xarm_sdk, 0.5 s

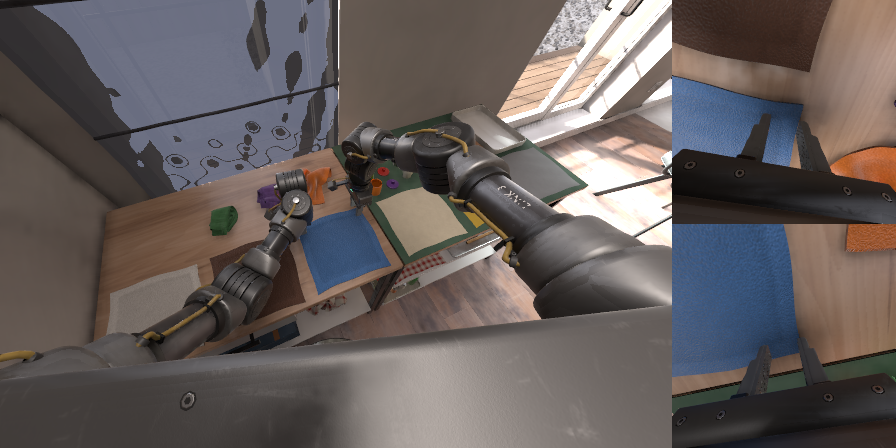R 620 -129 757, 0 0 -100, 96 28 0, 34. L 563 66 757, 0 0 -100, 96 28 0, 33. Base. Head -6 57. Camera 120 -7 1445, 54 -5 -84, -10 -99 0
right.set_servo_cartesian([619.6, -129.1, 757.0, 179.9, -0.1, 106.2])
right.set_gripper_position(266)
left.set_servo_cartesian([562.6, 65.6, 756.9, -179.9, 0.0, 106.2])
left.set_gripper_position(258)
base.move(0.0, 0.0, 0.0)
head.move(-5.7, 57.3)

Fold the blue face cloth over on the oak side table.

right.set_servo_cartesian([620.4, -130.2, 749.7, 179.9, 0.0, 106.1])
left.set_servo_cartesian([561.7, 65.9, 748.9, -179.9, 0.1, 106.2])
